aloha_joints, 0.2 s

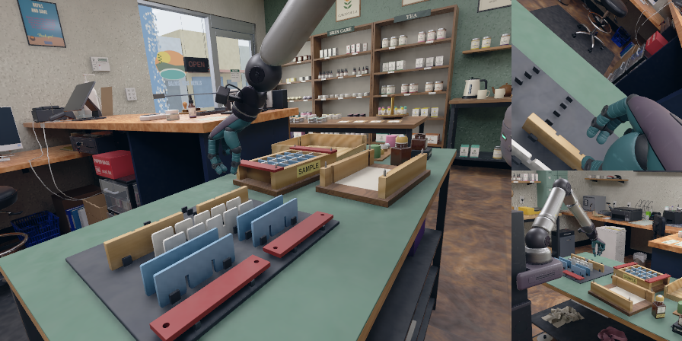R joints -24 48 -12 88 0 8 15, 655 160 127, -1 0 -100, 100 7 -1, 22, tips 15 28 124, 24 66 125, 6 66 125, -10 40 66, -21 39 60. Torso joints 757. Base. Camera 178 621 291, 62 -74 -26, -78 -63 -8
[-0.413, 0.843, -0.201, 1.543, 0.006, 0.143, 0.257, 0.23, 0.015, 0.028, 0.124, 0.024, 0.066, 0.125, 0.006, 0.066, 0.125, -0.010, 0.040, 0.066, -0.021, 0.039, 0.060, 0.757, 0.000, 0.000, 0.000]

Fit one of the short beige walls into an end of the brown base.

[-0.578, 0.955, -0.371, 1.488, 0.079, 0.148, 0.420, 0.23, 0.015, 0.028, 0.124, 0.024, 0.066, 0.125, 0.006, 0.066, 0.126, -0.010, 0.040, 0.066, -0.021, 0.039, 0.060, 0.757, 0.000, 0.000, 0.000]
